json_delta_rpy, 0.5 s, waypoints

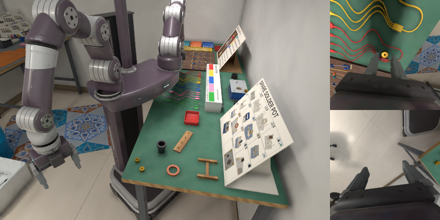R 237 -499 940, 0 0 -100, 0 100 0, 94. L -178 538 847, 0 0 -100, -73 -69 0, 35. Base. Camera 756 -555 1482, -57 58 -58, 71 70 0

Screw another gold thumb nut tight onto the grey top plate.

{"right": {"position": {"x": -0.1, "y": 0.2, "z": 0.1}, "rotation": {"roll": 0.1, "pitch": 0.1, "yaw": 0.0}}, "left": {"position": {"x": -0.7, "y": 0.8, "z": -30.9}}, "base": {"forward": 0.2, "left": 0.0, "turn_left": 0.0}}
